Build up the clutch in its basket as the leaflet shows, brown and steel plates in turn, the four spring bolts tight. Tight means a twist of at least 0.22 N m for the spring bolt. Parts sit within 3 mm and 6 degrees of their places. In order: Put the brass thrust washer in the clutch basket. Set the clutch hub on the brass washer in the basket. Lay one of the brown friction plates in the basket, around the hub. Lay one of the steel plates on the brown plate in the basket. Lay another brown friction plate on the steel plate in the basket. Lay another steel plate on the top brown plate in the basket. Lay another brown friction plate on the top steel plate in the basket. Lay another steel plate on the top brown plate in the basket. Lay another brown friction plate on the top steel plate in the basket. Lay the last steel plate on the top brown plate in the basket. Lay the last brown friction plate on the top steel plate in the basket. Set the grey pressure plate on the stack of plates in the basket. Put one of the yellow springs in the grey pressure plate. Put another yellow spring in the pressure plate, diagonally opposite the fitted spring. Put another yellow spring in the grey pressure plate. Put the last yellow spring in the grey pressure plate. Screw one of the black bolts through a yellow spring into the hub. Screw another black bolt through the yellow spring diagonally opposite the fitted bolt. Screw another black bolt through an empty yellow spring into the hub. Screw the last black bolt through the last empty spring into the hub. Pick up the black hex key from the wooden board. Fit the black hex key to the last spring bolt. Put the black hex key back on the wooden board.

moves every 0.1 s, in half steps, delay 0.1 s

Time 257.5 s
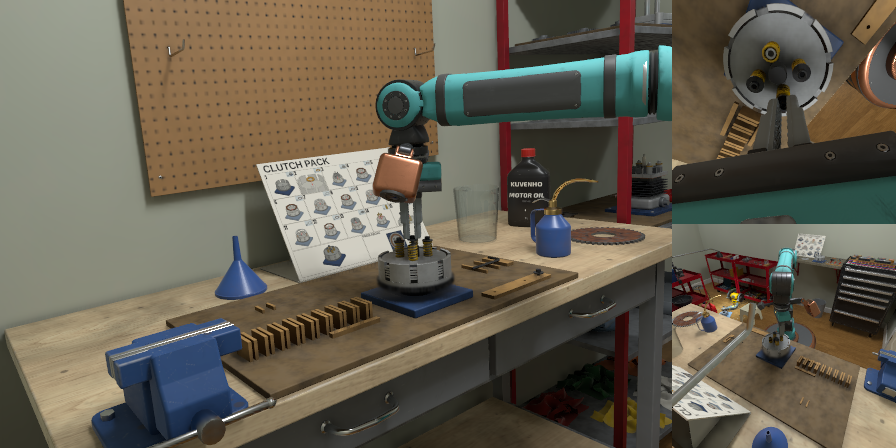C511 R527556495500600500598500482009

R504504501
R503504499
R503504499
hold
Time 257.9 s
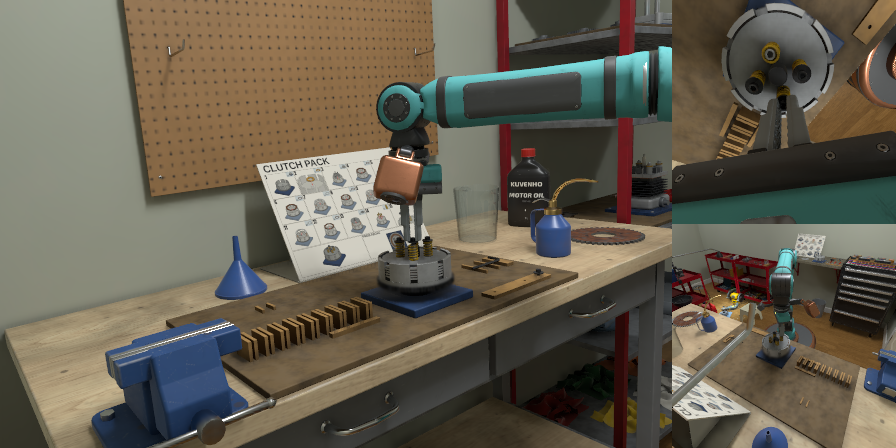C511 R527557495500600500598500482009

hold
R503500499500546500500
R502500501500592500500
R502500501500628500500
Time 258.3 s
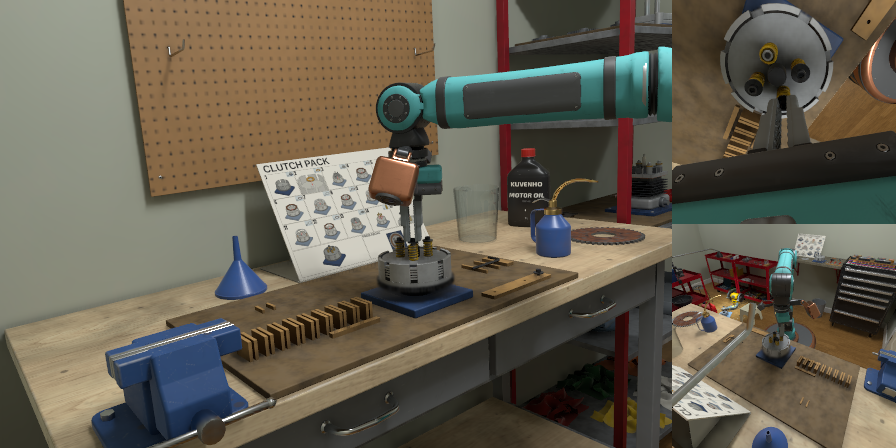C511 R527557495500600500593500462009

R504500501500640500500
R504500501502644501500
R504500501502646501500
R504500501502646501500
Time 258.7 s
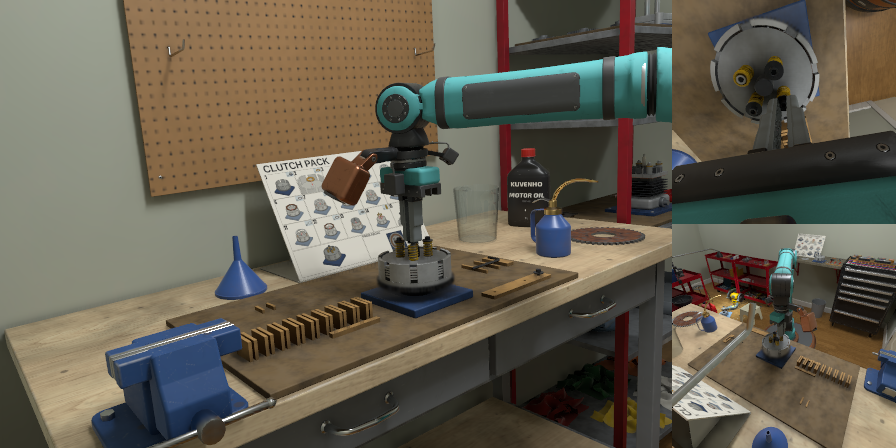C511 R527557495500600500537500407009

R504500501502646501500
R504500501501646498500
R504500501501646498500
R504500501501648498500
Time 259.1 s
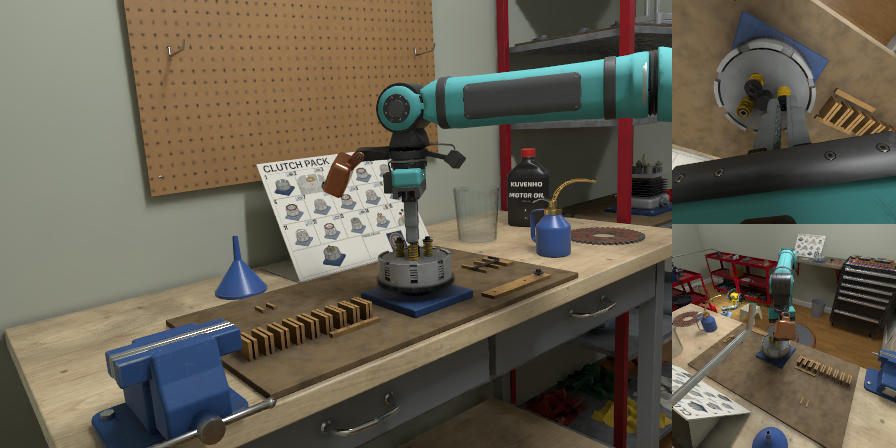C511 R527557495500600500466500406009

R504500501501648498500
R504498501501646498500
R504498501501646498500
R504498501501646498500
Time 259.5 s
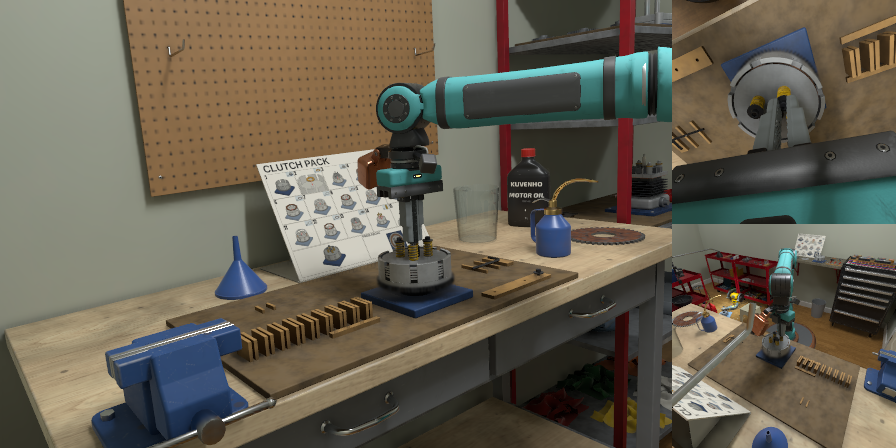C511 R527557495500600500407500463009

R504498501501646498500
R503498499501644498500
R503498499501644498500
R503498499499644497500
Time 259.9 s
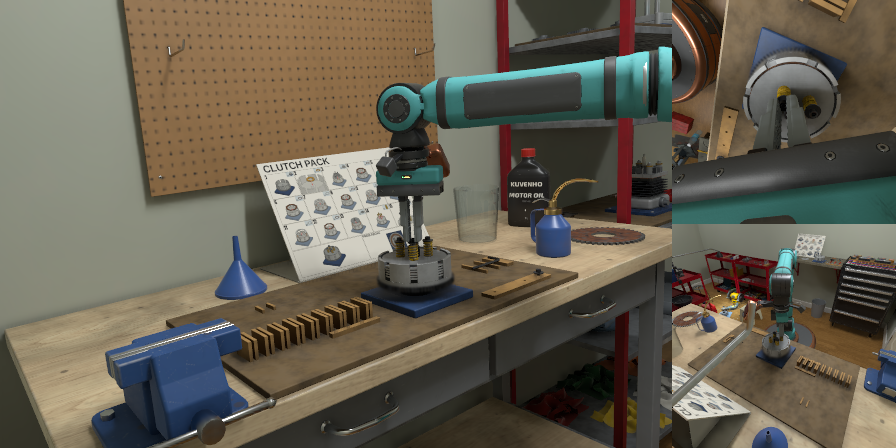C511 R527557495500600500410500544009

R503498499498646499500
R504498501498646499500
R504498501500646500500
R503498499500640500500
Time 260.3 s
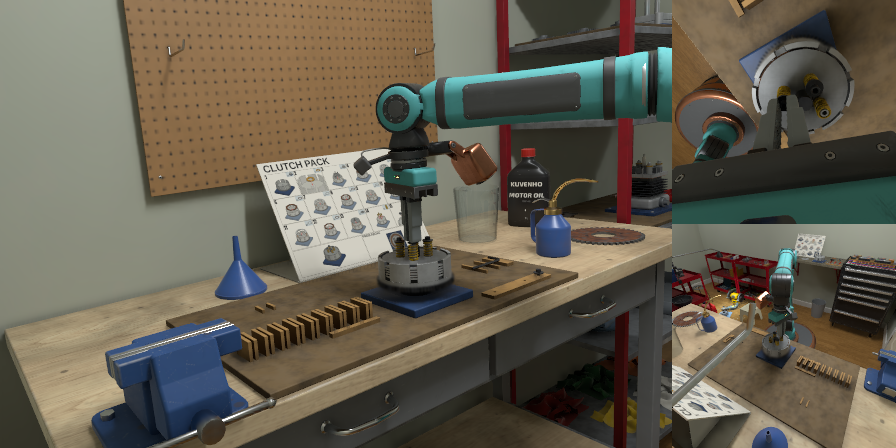C511 R527557495500600500472500596009

R503498499500602500500
R503498499498558499500
hold
hold
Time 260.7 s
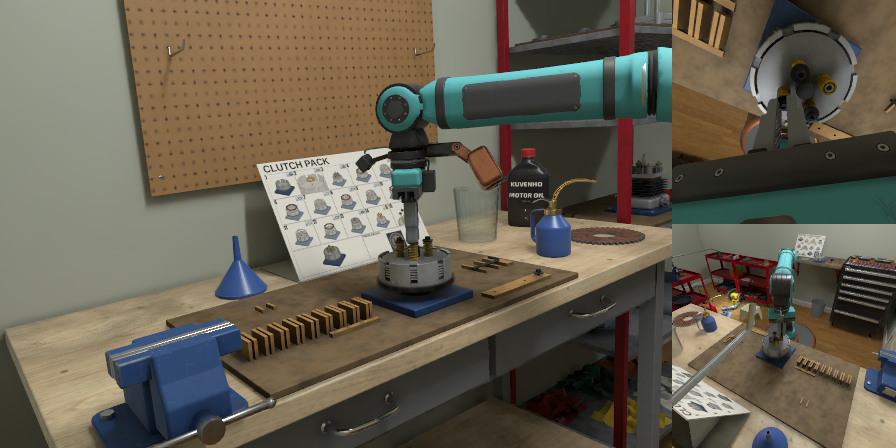C511 R527557495500600500527500596009

hold
hold
R503498499500500500510
R503498499500500500507
hold
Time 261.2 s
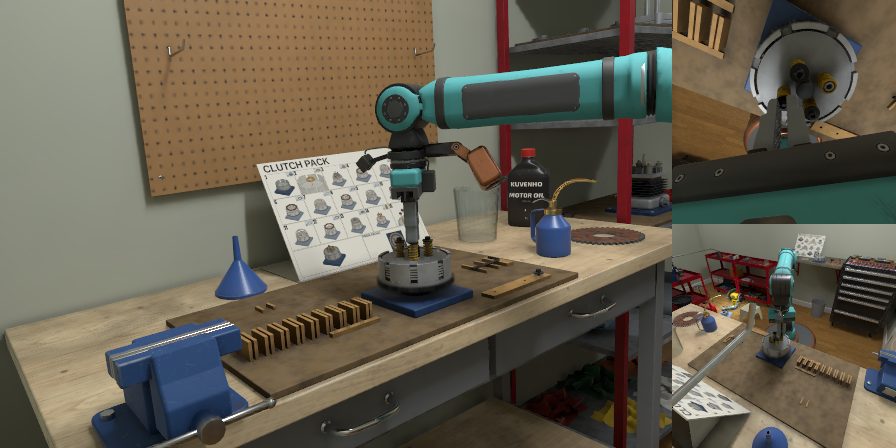C511 R527557495501600500528500596010

hold
R503496499500480500500
R503496499500436500500
R503496499499394502500
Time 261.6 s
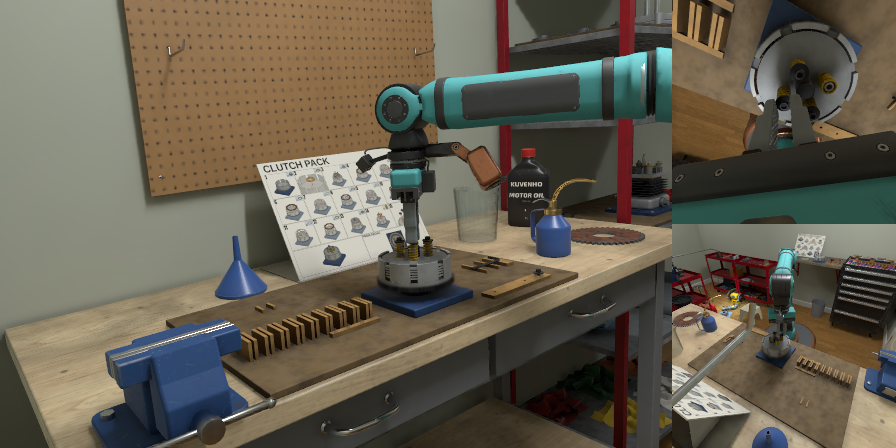C511 R527557495501600500522500598016

R504496501499368502500
R504496501499358502500
R503496499502356501500
R503496499502356501500
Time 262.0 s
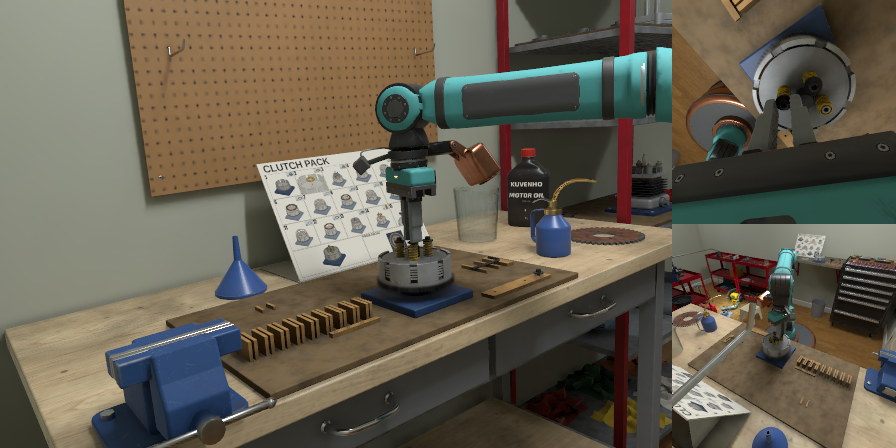C511 R527557495501600499451501587016

R503496499502356501500
R503496499500356500500
R503498499500356500500
R503498499499356502500
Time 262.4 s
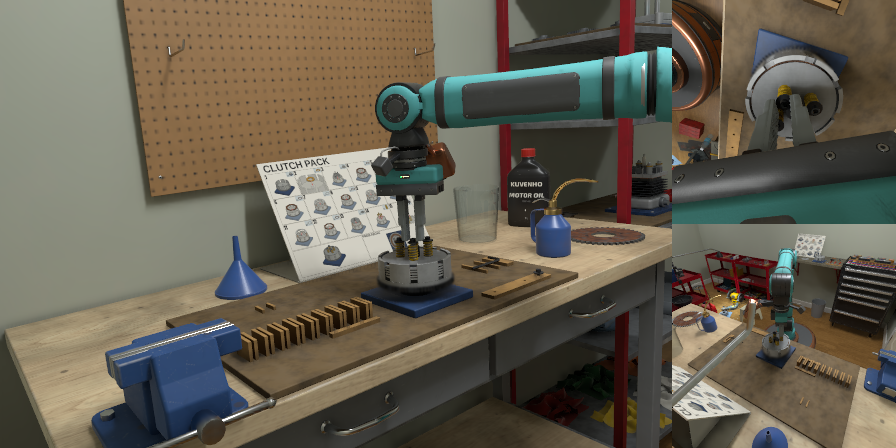C511 R527557495501600500406501533016

R503498499501356503500
R503496499501356503500
R503496499501354503500
R502498501500354500500
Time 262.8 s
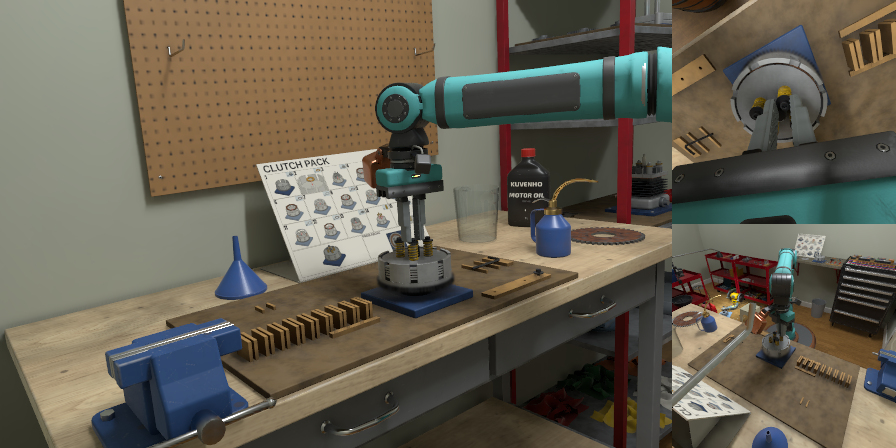C511 R527557495500600500412500453016

R502498501500356500500
R502498501500356500500
R503498499499356502500
R503496499499356502500
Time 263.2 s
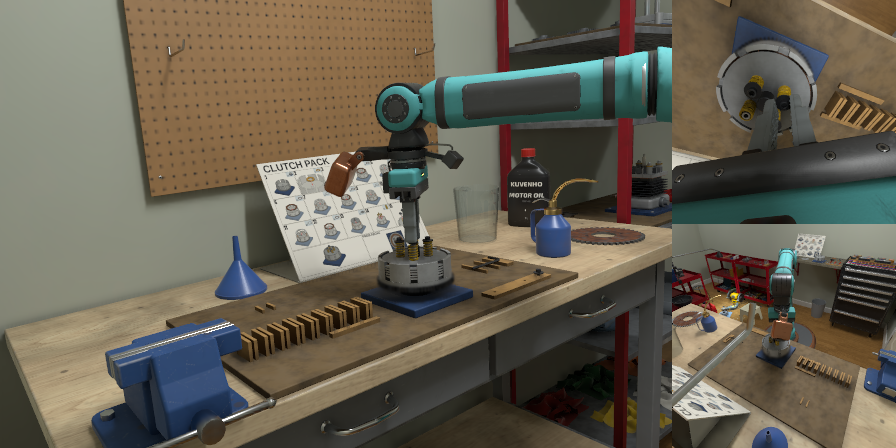C511 R527557495500600501476501403016

R503498499499356502500
R503498499500356500500
R503498499498356499500
R503496499498356499500
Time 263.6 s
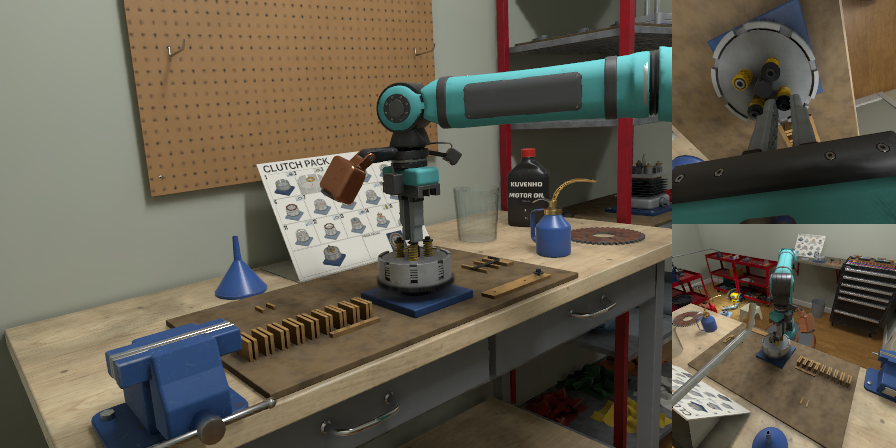C511 R527557495499600501555501417016

R503496499498356499500
R503498499500354500500
R503498499500368500500
R503498499500410500500
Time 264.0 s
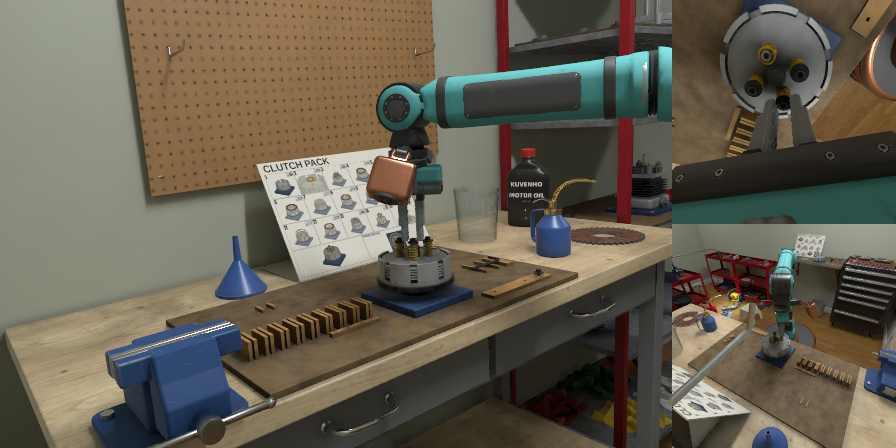C511 R527557495500600500599500485016

hold
hold
hold
hold
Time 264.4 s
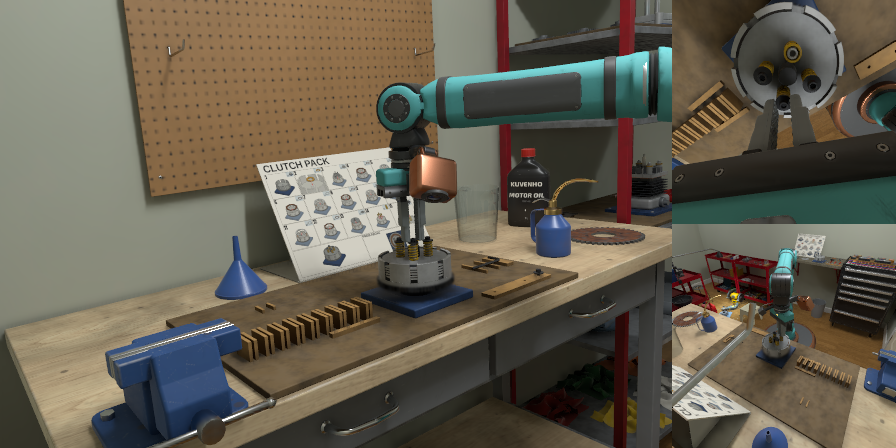C511 R527557495500600500597500524016

R503496499500500500485
hold
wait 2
R503498499500502500500
R503498499500534500500
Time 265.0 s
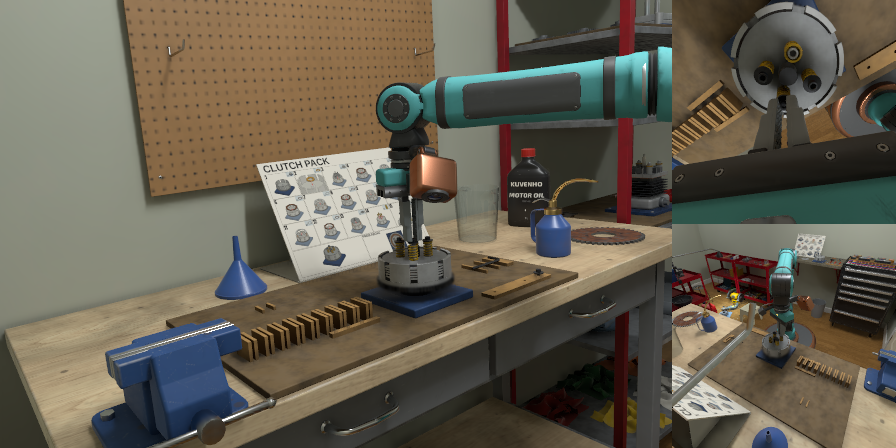C511 R527557495500600500597500524008

R503496499500578500500
R503496499500616500500
R503496499500636500500
R504496501502642501500
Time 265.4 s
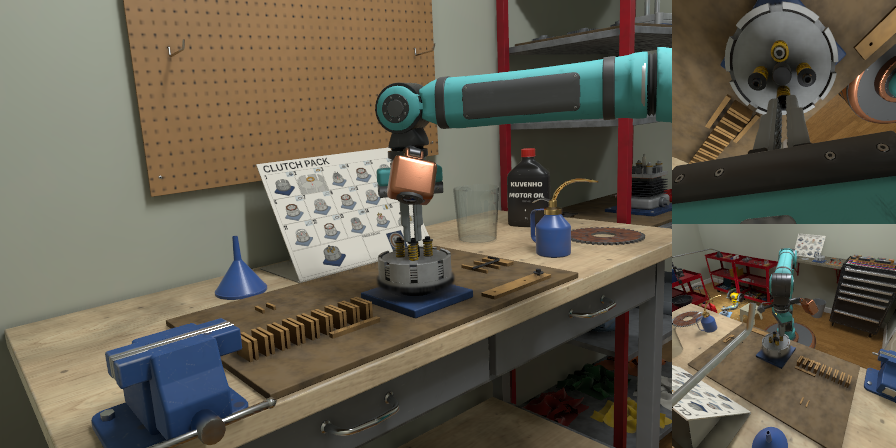C511 R527557495500600500598500480008

R504496501502644501500
R504496501502644501500
R503496499502644501500
R503496499502644501500
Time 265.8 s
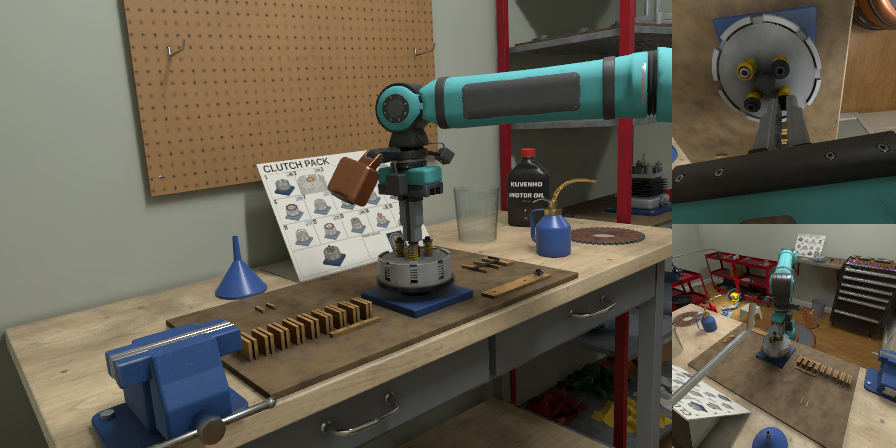C511 R527557495500600500552500414008

R503496499502646501500
R504496501502646501500
R504496501500646500500
R504496501500644500500
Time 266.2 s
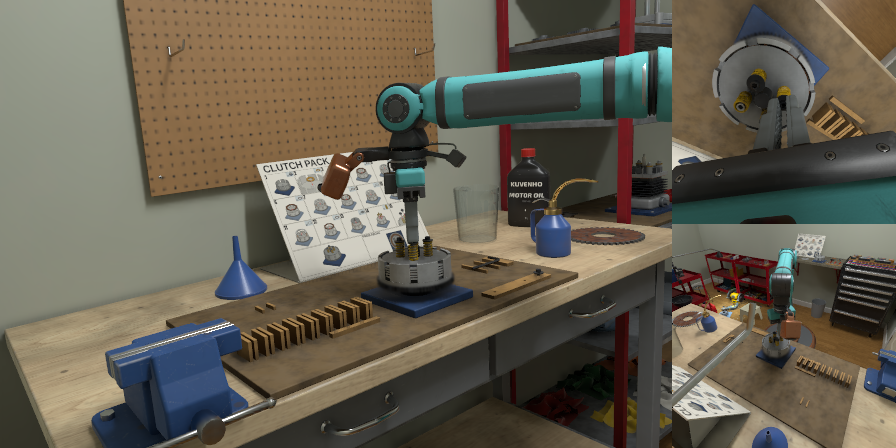C511 R527557495500600500481500402008

R503496499501644498500
R503496499501644498500
R503496499501646498500
R503496499501646498500
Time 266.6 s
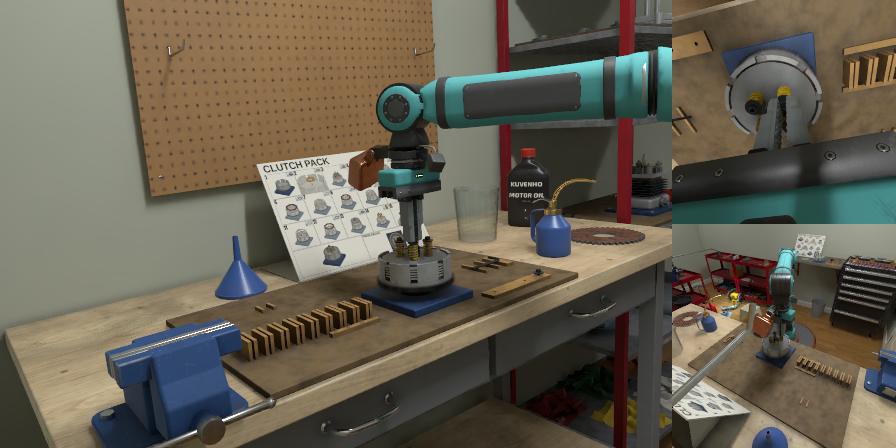C511 R527557495500600500410500457008

R504496501501646498500
R503496499501644498500
R503496499500644500500
R503496499500644500500
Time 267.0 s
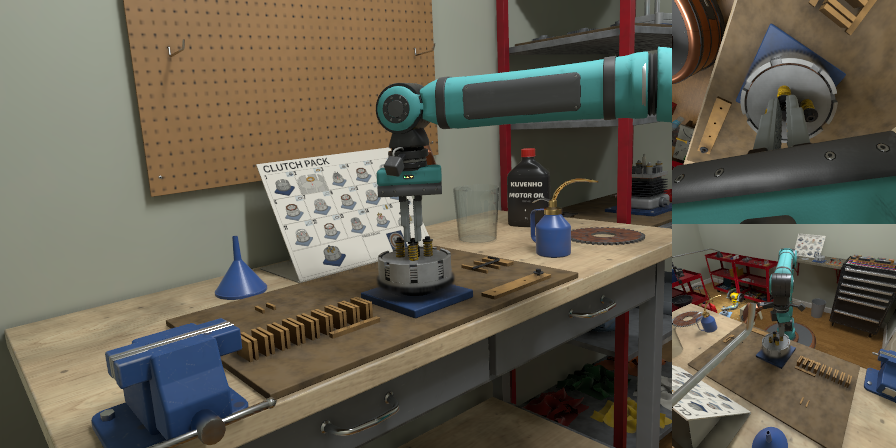C511 R527557495500600500407500538008

R503496499500646500500
R503496499498646499500
R503496499498646499500
R503496499498644499500
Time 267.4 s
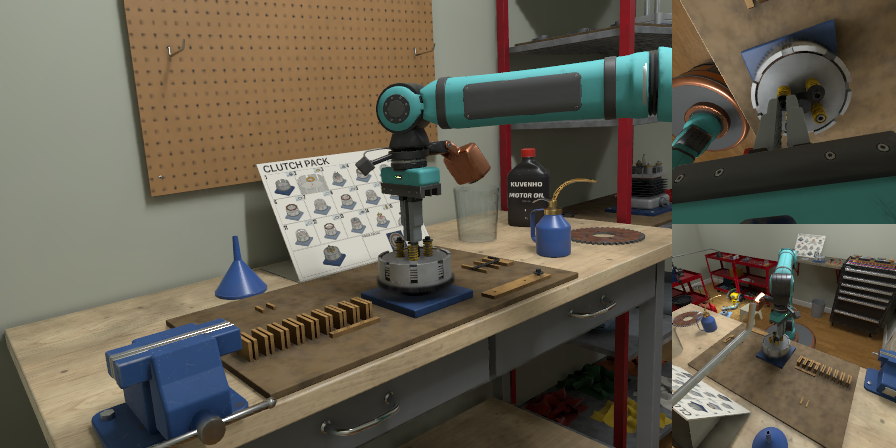C511 R527557495500600500466500594008

R503496499500620500500
R503496499500576500500
hold
hold
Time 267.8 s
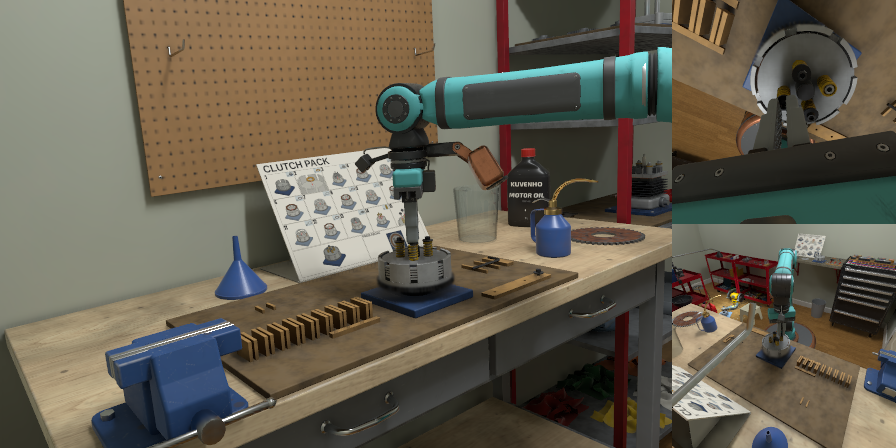C511 R527557495500600500527500596008

hold
hold
R503496499500500500510
R503496499500500500507
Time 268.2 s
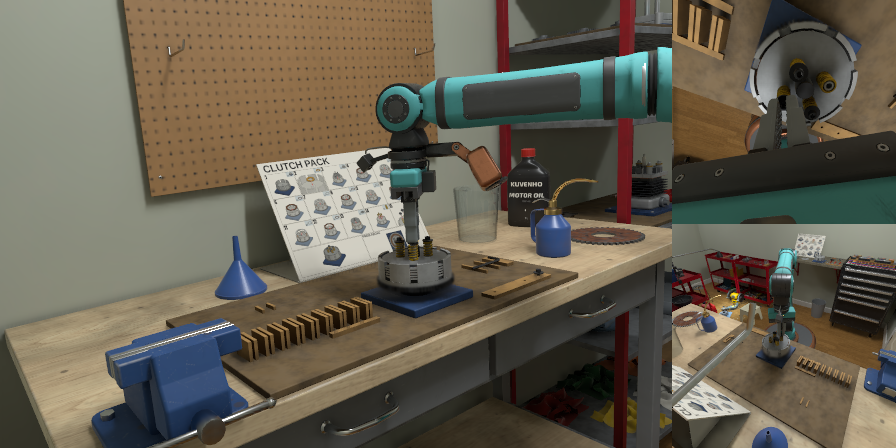C511 R527557495500600500529500596008

R503496499500492500500
R503498499500454500500
R503498499500410500500
R503498499500376500500
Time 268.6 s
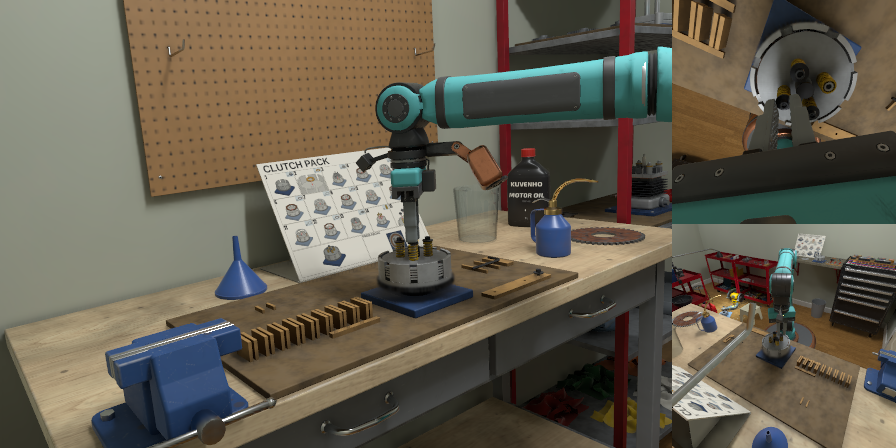C511 R527557495500600500516500599015

R504498501500362500500
R503496499500358500500
R503496499500356500500
R503496499500354500500
